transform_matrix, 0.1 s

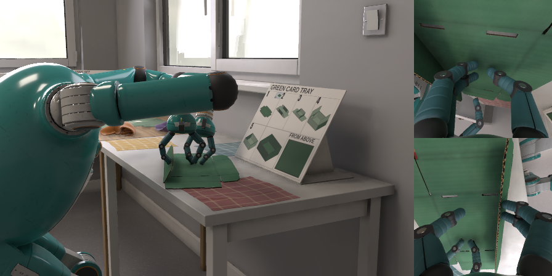R 415 -33 48, -1 0 -100, -96 28 1, 62, tips 0 -40 138, 12 40 139, -12 40 140. L 505 72 23, -31 -40 -86, 93 -33 -18, 14, tips 0 15 145, 12 -16 147, -12 -15 147. Base. Camera -37 -1405 365, 36 92 -17, 93 -36 -1
right matrix: -0.283 -0.959 -0.013 0.415 -0.959 0.283 0.004 -0.033 0.000 0.013 -1.000 0.048; gripper: 0.062; thumb: 0.000 -0.040 0.138; index: 0.012 0.040 0.139; middle: -0.012 0.040 0.140
left matrix: 0.208 0.928 -0.310 0.505 0.858 -0.326 -0.397 0.072 -0.470 -0.183 -0.864 0.023; gripper: 0.014; thumb: 0.000 0.015 0.145; index: 0.012 -0.016 0.147; middle: -0.012 -0.015 0.147
base: 0.000 0.000 0.000

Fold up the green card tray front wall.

right matrix: -0.284 -0.959 -0.012 0.423 -0.959 0.284 0.002 -0.035 0.001 0.012 -1.000 0.043; gripper: 0.059; index: 0.012 0.036 0.139; middle: -0.012 0.036 0.139
left matrix: 0.205 0.924 -0.323 0.499 0.860 -0.328 -0.391 0.074 -0.467 -0.198 -0.862 0.008; gripper: 0.027; thumb: 0.000 0.019 0.146; index: 0.012 -0.034 0.152; middle: -0.012 -0.015 0.146
